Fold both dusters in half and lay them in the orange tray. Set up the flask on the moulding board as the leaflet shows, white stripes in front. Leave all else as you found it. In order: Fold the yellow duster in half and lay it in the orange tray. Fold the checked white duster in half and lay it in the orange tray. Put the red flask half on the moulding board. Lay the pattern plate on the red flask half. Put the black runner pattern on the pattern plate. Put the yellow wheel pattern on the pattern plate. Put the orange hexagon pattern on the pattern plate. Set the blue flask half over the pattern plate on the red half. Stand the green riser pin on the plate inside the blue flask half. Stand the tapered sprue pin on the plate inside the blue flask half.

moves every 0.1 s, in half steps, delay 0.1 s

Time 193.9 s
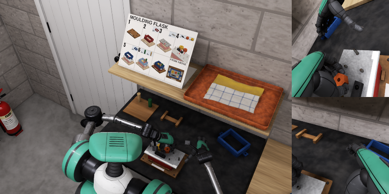C544 R554825472463589528554496584096t515464607i521630607m504630608r487631604l470623586e570796355 L517831475502600500402502479024t516474624i521437625m504433626r487440622l472438610e416790508

R603514541484520481500 L500484500t500502500i500497500m500498500r500497500l500497500
R610516543484522481500 L498468501t500502500i500497500m500497500r500496500l500496500
R610518543486524484500 L485456517t500508500i500489500m500492500r500489500l500489500
R610518543487524486500 L462456541t499512500i500486500m500489499r500485500l500484500
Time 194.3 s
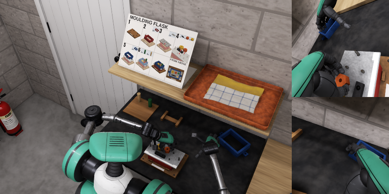C544 R571828479476594522563498578096t515464607i521630607m504630608r487631604l470623586e572801365 L517829475502600500402502479029t516476624i521434625m504430626r487437622l472435610e416789508

R610516545487524486500 L438464566t499510500i500488500
R610518545485524486500 L424470579499500502500i500493500m500495500r500490500l501491499e403486498
R612518546483522487500 L419474583
R612518546479522486500 L417474583
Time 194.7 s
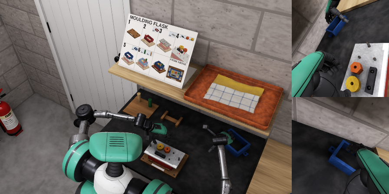C544 R594832488487598516574499567096t515464607i521630607m504630608r487631604l470623586e572804380 L507821486502600500402501479052t515487624i521420625m504420625r487422622l472419609e402787509

R595514539479516486500 L415478582l500499500
R565510528479508486500 L413478580499502502500
R537504515484504489500 L421478569
L435482555499500502500
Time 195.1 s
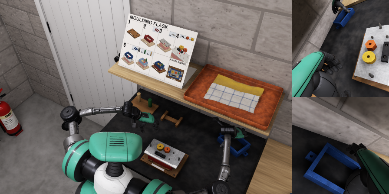C544 R612835495495600502581503559096t515464607i521630607m504630608r487631604l470623586e568801399 L490816503501600500402501480053t515487624i521419625m504419625r487419622l473417609e383786504

L457488534
L481494516
hold
hold
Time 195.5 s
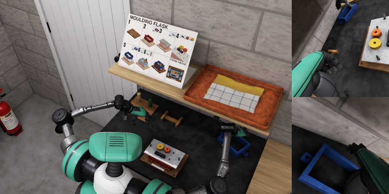C544 R614835495497600499581503558096t515464607i521630607m504630608r487631604l470623586e568800402 L481814511501600499402500480054t515487624i521419625m504419625r487419622l473417609e375786501

R500500500
hold
hold
L501498498
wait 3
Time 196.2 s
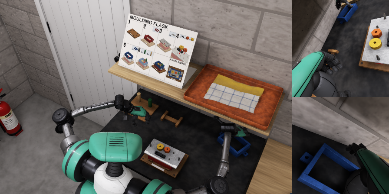C544 R615835495497600499581503558096t515464607i521630607m504630608r487631604l470623586e568800402 L481814511500600499402500480054t515487624i521419625m504419625r487419622l473417609e375786501

R500512500
R500524500
R500532500502498501500
R499530502
R500528500
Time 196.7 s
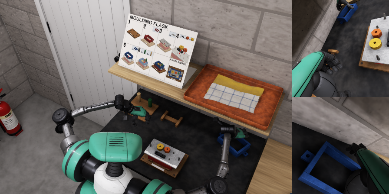C544 R615839496497600499581503558096t515464607i521630607m504630608r487631604l470623586e567801402 L481814511500600499402500480054t515487624i521419625m504419625r487419622l473417609e375786501

R498526499
R498516499
R500506500
hold
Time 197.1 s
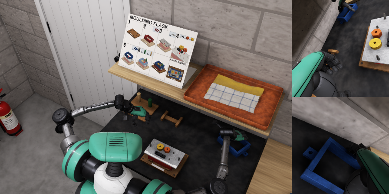C544 R614845496497600500581503559096t515464607i521630607m504630608r487631604l470623586e567803401 L481814511500600499402500480054t515487624i521419625m504419625r487419622l473417609e375786501

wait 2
Rt500505505i500494505m500494505r500495505l502494506
Rt500511509i500489509m500489509r500489509l502489511
Rt500512509i500488510m500488510r500488510l502488511
Rt500510507i500502498m500488509r500488509l500489509
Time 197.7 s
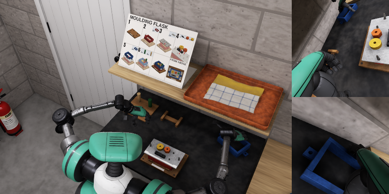C544 R615845496497600500581502559096t515468611i521627610m504626613r487626609l472617593e567803401 L481814511500600499402500480054t515487624i521419625m504419625r487419622l473417609e375786501

Rt500507504m500503497r500494504l500489507
Rr500502498l500488507
Rt500504502l500489507
Rt500505502l500491505
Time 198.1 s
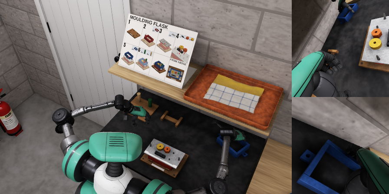C544 R615844496498600500581501559096t515479618i521628608m504623614r487619614l472605602e567803401 L481814511500600499402500480054t515487624i521419625m504419625r487419622l473417609e375786501

Rt500507504l500492504
Rt500507504l500491505
Rl500494503
Rt500506502
